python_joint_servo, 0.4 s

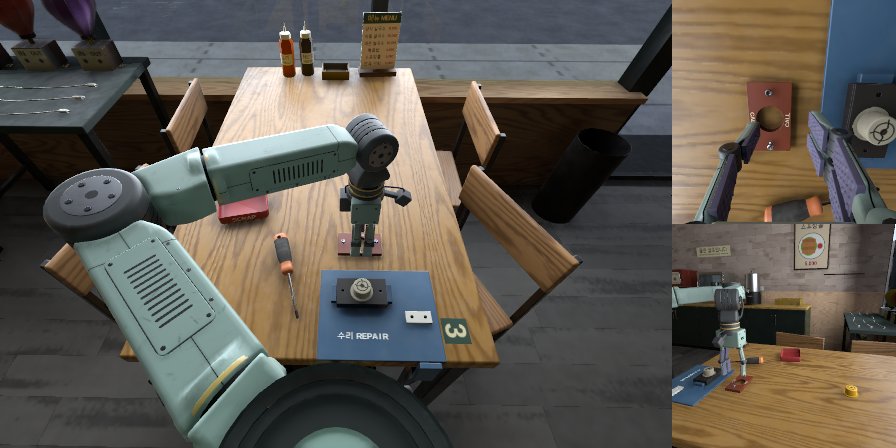R joints -52 94 91 119 87 87 24, 650 -54 56, 0 0 -100, -100 2 0, 54. Torso joints 602. Base. Head 0 50. Camera 233 0 597, 64 0 -77, 0 -100 0
arm.servo_j([-0.914, 1.646, 1.585, 2.079, 1.516, 1.519, 0.424])
arm.gripper.move(0.054)
torso.move(0.602)
base.move(0.000, 0.000, 0.000)
head.move(0.001, 0.872)

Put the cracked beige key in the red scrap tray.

arm.servo_j([-1.026, 1.687, 1.511, 2.339, 1.448, 1.532, 0.273])
